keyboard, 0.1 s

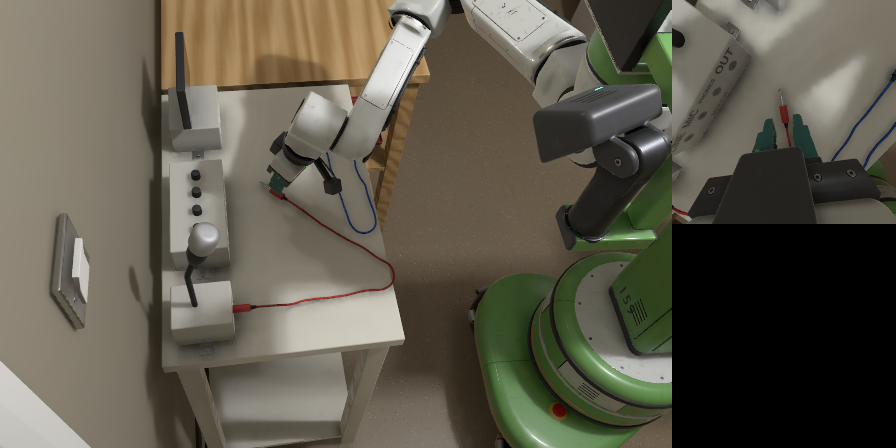R -34 964 725, -26 95 18, 57 0 82, 26. Base. Camera 1024, 6 84 55, 100 -7 0

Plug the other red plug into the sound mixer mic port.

> a2 f11 w1
